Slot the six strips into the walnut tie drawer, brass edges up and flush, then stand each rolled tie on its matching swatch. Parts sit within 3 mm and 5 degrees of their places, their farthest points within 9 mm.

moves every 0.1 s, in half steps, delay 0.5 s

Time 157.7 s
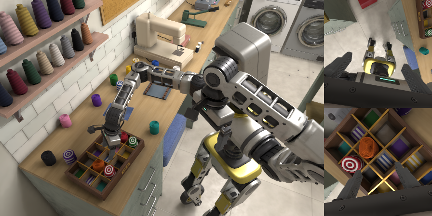C545 R445719404478595479442505581072e480661484 L534627354500600500451500587110e588596312

R560498564492464503500
R560498564491464503500
R561498565491464503500
R561498565491464505500e604490548
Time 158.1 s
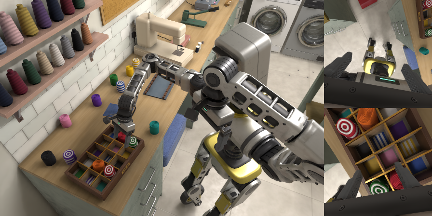C545 R459719418485594469421507561072e494661501 L534627354500600500451500587110e588596312

R560498564489464506500e609496538
R560498564488464508500e611496527
R560498564488464508500e610498517
R553498555490468508500
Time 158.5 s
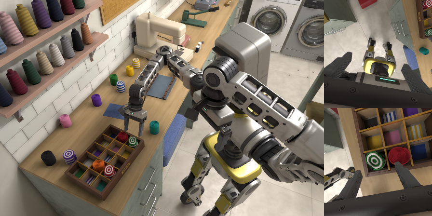C545 R472718432491591459408508538072e514658515 L534627354500600500451500587110e588596312

R544500546490474508500
R530510532493482505500
R517520517496490501500
R505516507
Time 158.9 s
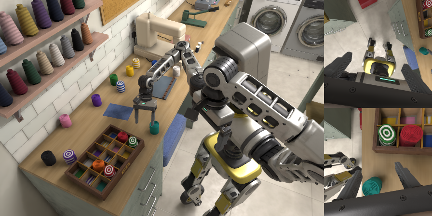C545 R485717446497587450401504512072e539657521 L535627354500600500451500587110e588596312

hold
R500500500
hold
R500502500
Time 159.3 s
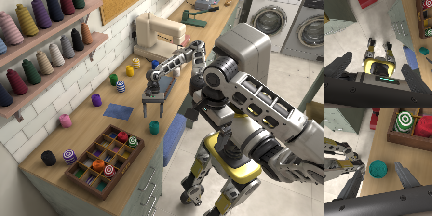C545 R492719453501584445400500498072e551657521 L535627354500600500451500587110e588596312

R501514496
R500528489
R499542485
R500550483e468508500
R501544485e473508501
